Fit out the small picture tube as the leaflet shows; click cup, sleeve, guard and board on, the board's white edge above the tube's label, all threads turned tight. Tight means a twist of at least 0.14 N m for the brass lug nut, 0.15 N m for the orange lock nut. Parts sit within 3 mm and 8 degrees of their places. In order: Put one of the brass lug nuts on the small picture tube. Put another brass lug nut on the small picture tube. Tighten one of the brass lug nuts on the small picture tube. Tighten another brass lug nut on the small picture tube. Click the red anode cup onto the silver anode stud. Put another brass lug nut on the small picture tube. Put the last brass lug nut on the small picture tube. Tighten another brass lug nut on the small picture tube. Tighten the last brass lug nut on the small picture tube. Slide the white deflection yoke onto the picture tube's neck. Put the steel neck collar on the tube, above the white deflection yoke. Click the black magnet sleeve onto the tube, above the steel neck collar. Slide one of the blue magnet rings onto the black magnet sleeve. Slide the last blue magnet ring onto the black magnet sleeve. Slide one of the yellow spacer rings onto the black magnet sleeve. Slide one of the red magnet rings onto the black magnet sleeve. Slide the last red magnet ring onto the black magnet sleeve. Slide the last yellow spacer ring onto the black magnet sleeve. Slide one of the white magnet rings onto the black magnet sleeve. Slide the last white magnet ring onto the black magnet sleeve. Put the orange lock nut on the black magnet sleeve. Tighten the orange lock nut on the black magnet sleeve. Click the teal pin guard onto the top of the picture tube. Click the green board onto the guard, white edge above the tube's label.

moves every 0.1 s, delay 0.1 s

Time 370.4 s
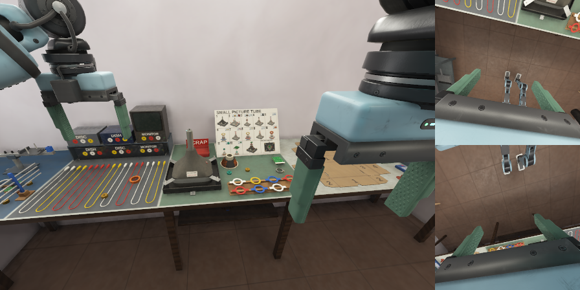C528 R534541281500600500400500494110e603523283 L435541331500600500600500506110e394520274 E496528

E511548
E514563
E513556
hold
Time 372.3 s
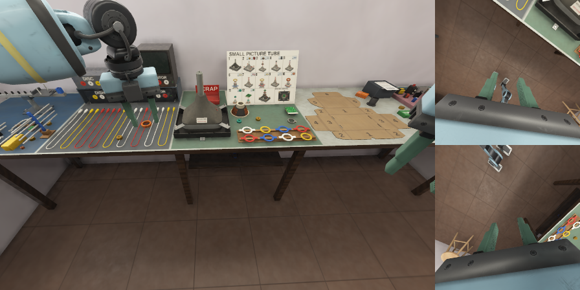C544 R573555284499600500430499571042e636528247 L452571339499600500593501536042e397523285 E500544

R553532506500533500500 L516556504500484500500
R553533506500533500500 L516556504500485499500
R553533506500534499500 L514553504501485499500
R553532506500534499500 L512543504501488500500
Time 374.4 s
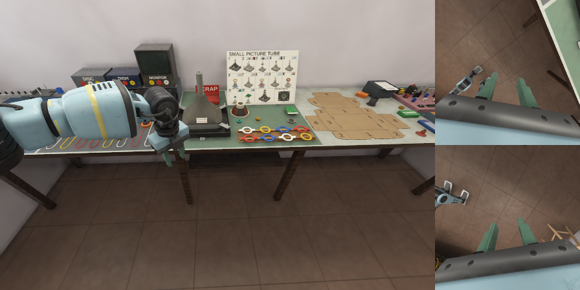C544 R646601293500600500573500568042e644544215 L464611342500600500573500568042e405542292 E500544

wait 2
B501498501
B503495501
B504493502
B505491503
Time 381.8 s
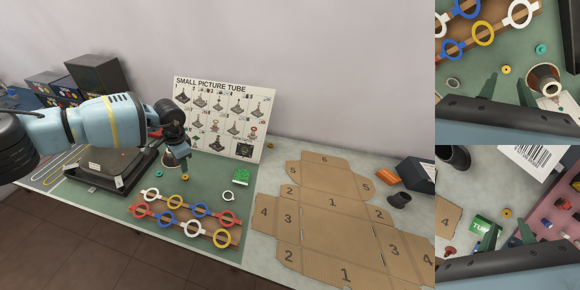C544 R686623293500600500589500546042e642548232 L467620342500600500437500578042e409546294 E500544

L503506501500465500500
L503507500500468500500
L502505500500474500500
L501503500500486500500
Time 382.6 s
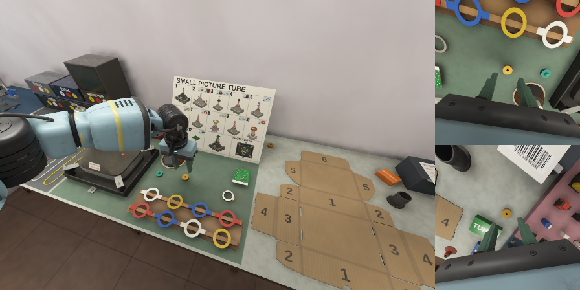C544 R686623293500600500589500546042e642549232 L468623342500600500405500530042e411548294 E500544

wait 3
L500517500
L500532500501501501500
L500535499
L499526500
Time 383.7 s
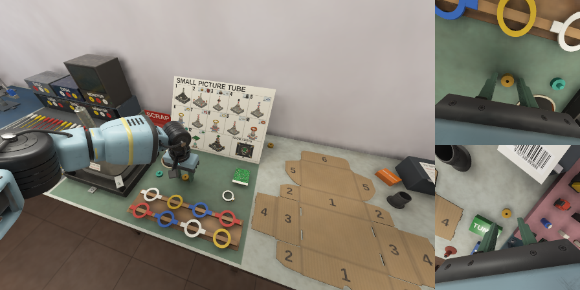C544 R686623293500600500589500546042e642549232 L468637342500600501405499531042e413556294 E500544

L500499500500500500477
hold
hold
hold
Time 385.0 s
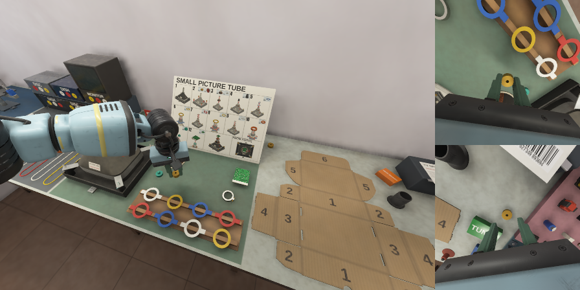C544 R686626293500600500589500546042e642549232 L461623336500600500405500469023e403546291 E500544

L478484478499460500500
L478484478499460500500
L478484479499459500500e476487484
L477484479500459500500
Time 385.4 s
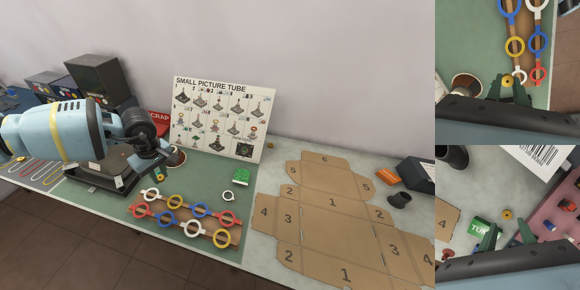C544 R686626293500600500589500546042e642549232 L451616326500600500440500420023e390542285 E500544

L478484479500460500500
L480486480499463500500
L483488484499469500500
L490493491499481500500
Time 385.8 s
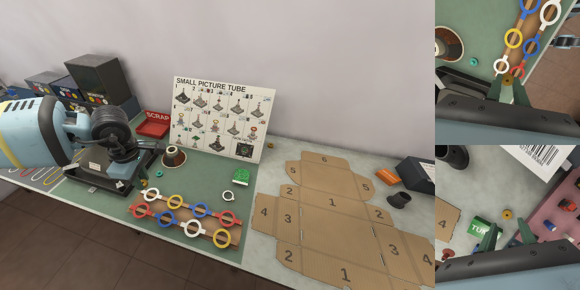C544 R686626293500600500589500546042e642549233 L442609318500600500493500400023e379538276 E500544

L497498497
hold
hold
L500500500
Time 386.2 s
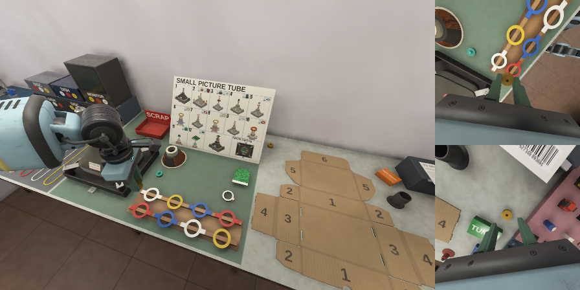C544 R685626293500600500589500546042e642549233 L440608316500600499504499400023e377537274 E500544

hold
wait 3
R499514502
R498527504
R498528503
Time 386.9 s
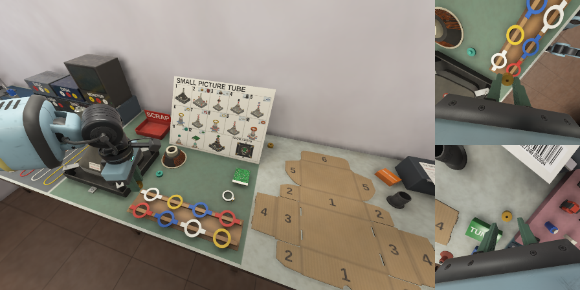C544 R685630294500600500589500546042e642550234 L440608316500600499504499400023e377537274 E500544

R500521501
R500512500
hold
hold
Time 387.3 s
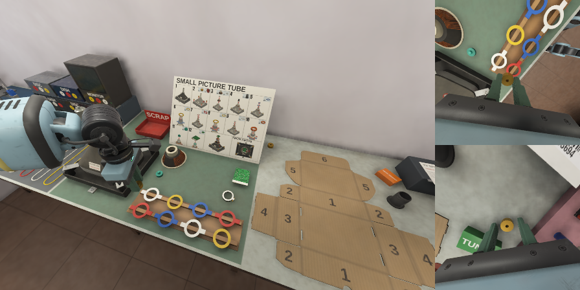C544 R685638294500600500589500546042e640554238 L440608316500600499504499400023e377537274 E500544

R500500500500500500477
R500500500
hold
hold
hold
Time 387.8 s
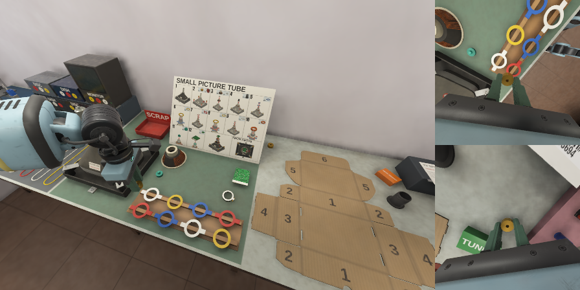C544 R685638294500600500589500546025e640554238 L440608316500600499504499400023e377537274 E500544

hold
R499483500500494500500
R495468501500486500500
R479473503500477500500
R460487506500469500500
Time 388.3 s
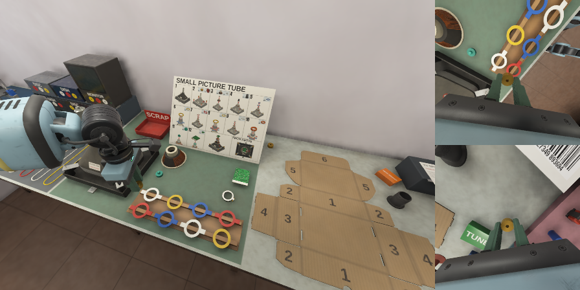C544 R684631294500600500584500554025e641551234 L440608316500600499504499400023e377537274 E500544

R450494509500465500500
R448496509499463501500
R446497509499463501500
R445497509500463501500
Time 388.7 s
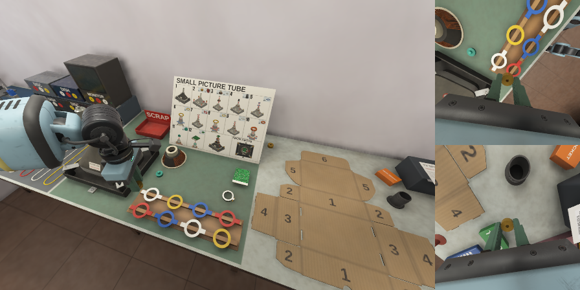C544 R664627298501600500546500589025e643548227 L440608316500600499504499400023e377538274 E500544

R445497510500463501500
R445497510500463500500
R445497509500462500500e499500511
R445496509500462501500e498498514
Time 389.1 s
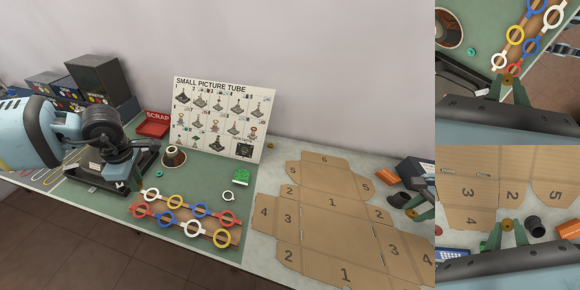C544 R640626302501600500491500600025e643548228 L440608316500600499504499400023e377538274 E500544

R446496510500463501500
R446497509500463500500
R445497509500463500500
R445497509499463500500
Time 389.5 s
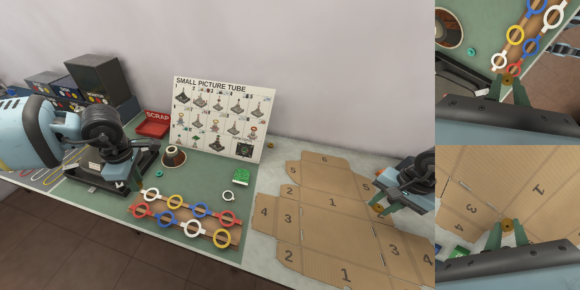C544 R616624306501600500438500579025e641548236 L440608316500600499504499400023e377537274 E500544

R445497510499463500500
R445497510500463501500e485500535
R445497510500462501500e482498537
R446496510500463501500
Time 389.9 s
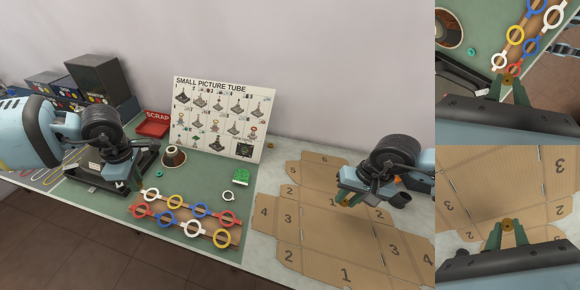C544 R591623310500600500405500532025e636549250 L440608316500600499504499400023e377537274 E500544

R445497509500463500500
R446497509500463500500
R449497509500465501500
R455497508500469501500
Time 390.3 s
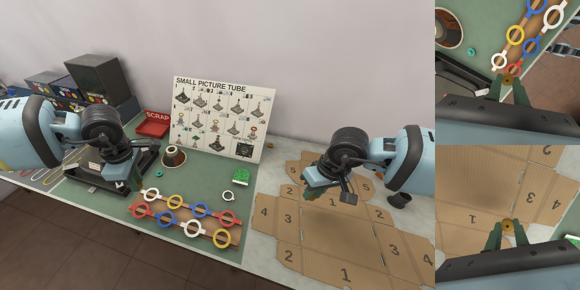C544 R568621314501600500403501476025e626550266 L440608316500600499504499400023e377537274 E500544

R461497506500473500500e474498526
R467498505500478500500e476497522
R480499504500487501500
hold
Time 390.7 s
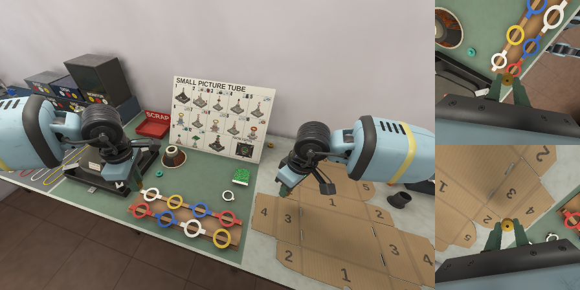C544 R550620317500600500421500438025e615549278 L440608316500600499504499400023e377537274 E500544

hold
hold
hold
hold
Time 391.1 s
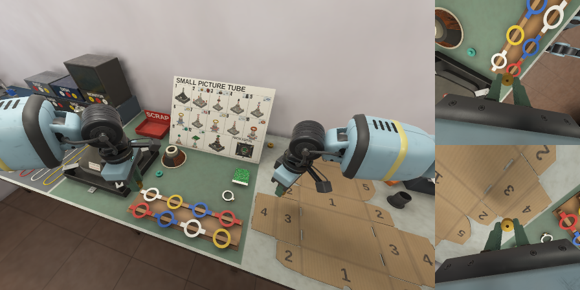C544 R548620318499600500424499436025e614549279 L440608316500600499504499400023e377537274 E500544

B501501501
B501504504
B502509507
R499499500500500499500 B504515511
R498499500 B506520515
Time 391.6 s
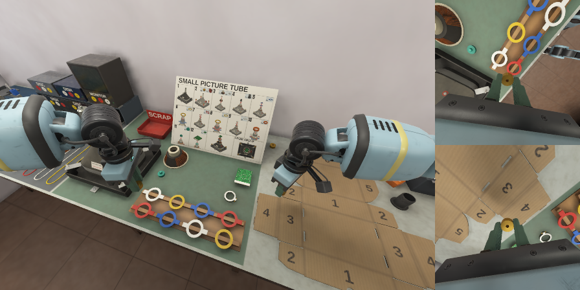C544 R548620318499600500424499436025e613549279 L440608316500600499504499400023e376537274 E500544

B506525518
B507528520
B508531523
B508533525
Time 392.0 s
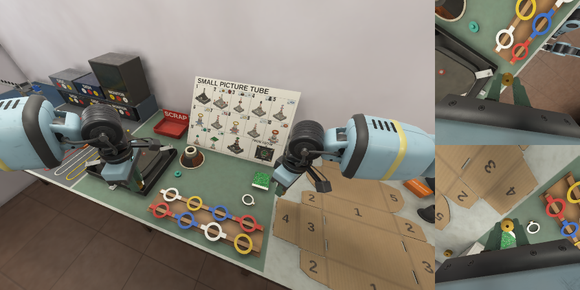C544 R548620318500600500424500436025e613549279 L440608316500600499504499400023e376537274 E500544

B508535526
B509536527
B509537527
R500500500 B509536527
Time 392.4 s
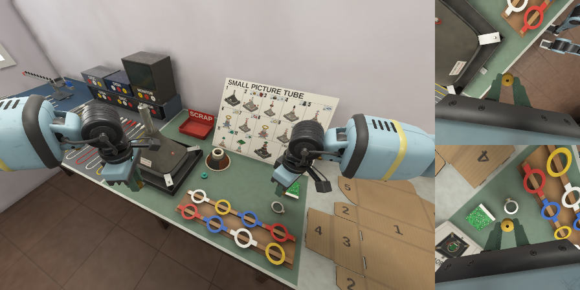C544 R548620318500600500423500436025e613549279 L440608316500600499504499400023e376537274 E500544

B509535526
B508533524
B507531522
B507527520
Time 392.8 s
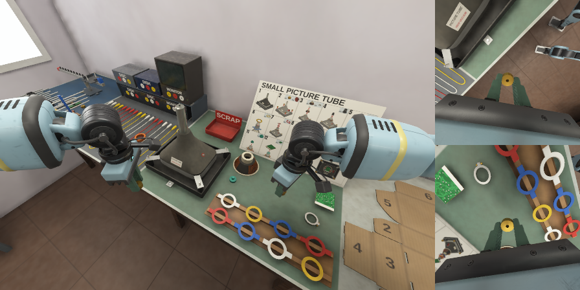C544 R548620318500600500423500436025e614549279 L440608316500600499504499400023e377537274 E500544

B506523518
B505519514
B504514510
B502509507
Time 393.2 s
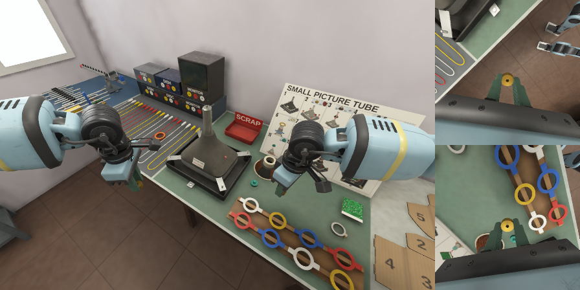C544 R548620318500600500423500436025e614549279 L440608316500600499504499400023e377537274 E500544

hold
hold
hold
hold
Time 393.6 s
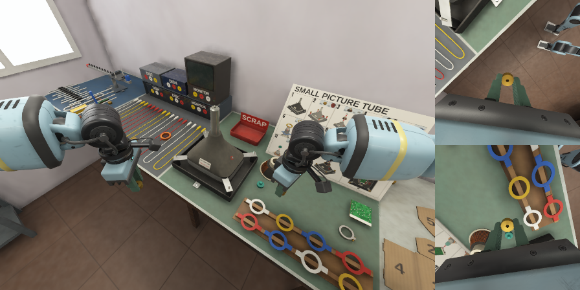C544 R548620318500600500423500436025e614549279 L440608316500600499504499400023e377537274 E500544

hold
hold
hold
hold
